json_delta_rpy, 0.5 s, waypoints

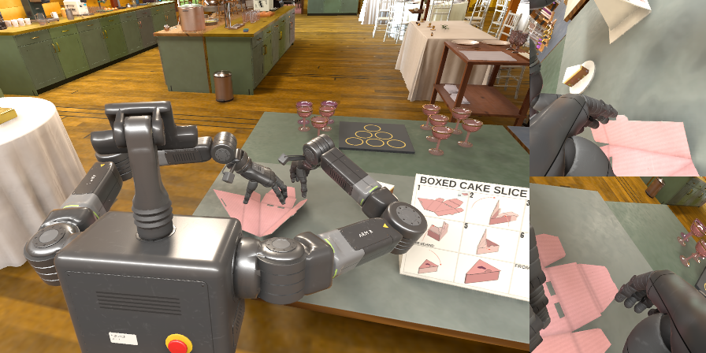R 574 -249 878, 1 1 -100, 93 37 1, 76, tips 15 1 125, 21 92 125, 4 93 125, -12 93 122, -28 90 109. L 458 -143 897, 12 0 -99, -10 99 -1, 96, tips 15 12 123, 21 -106 124, 4 -107 125, -13 -107 122, -27 -102 104. Base. Camera -343 -259 1508, 83 12 -54, 12 -99 -3

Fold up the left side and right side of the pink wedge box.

{"right": {"position": {"x": -0.7, "y": 14.9, "z": -2.3}, "grip": 0.50, "thumb": {"thumb_x": 0.6, "thumb_y": 15.6, "thumb_z": -0.6}, "index": {"index_x": 0.0, "index_y": -10.9, "index_z": 0.1}, "middle": {"middle_x": 0.0, "middle_y": -8.1, "middle_z": -0.1}, "ring": {"ring_x": 0.0, "ring_y": -7.1, "ring_z": 0.0}, "little": {"little_x": 0.0, "little_y": -1.9, "little_z": -0.1}}, "left": {"position": {"x": -48.1, "y": 7.9, "z": -4.9}, "rotation": {"roll": 1.3, "pitch": -13.6, "yaw": -16.8}, "thumb": {"thumb_x": 0.1, "thumb_y": -0.1, "thumb_z": 0.4}, "index": {"index_x": -0.4, "index_y": 0.2, "index_z": 0.1}, "middle": {"middle_x": -0.1, "middle_y": -0.1, "middle_z": 0.0}, "ring": {"ring_x": 0.1, "ring_y": -0.2, "ring_z": -0.1}, "little": {"little_x": -0.8, "little_y": -2.7, "little_z": -1.6}}, "base": {"forward": -0.1, "left": -0.1, "turn_left": 0.0}}
